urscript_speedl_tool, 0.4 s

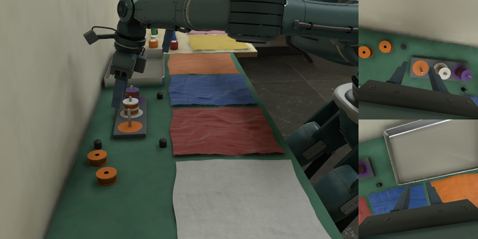R -50 337 1217, -25 97 -2, -5 0 100, 40. L -148 346 815, -25 97 1, 3 0 100, 56. Base. Camera 449, -1 45 89, 100 1 0

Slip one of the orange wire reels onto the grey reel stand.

speedl(in_tool([0.000, 0.000, 0.000, 0.00, 0.00, 0.00]), a=5) # right
rq_move(162) # right
speedl(in_tool([0.000, -0.193, 0.002, 0.02, 0.01, -0.10]), a=5) # left
rq_move(126) # left
set_base([0.000, 0.000, 0.000])
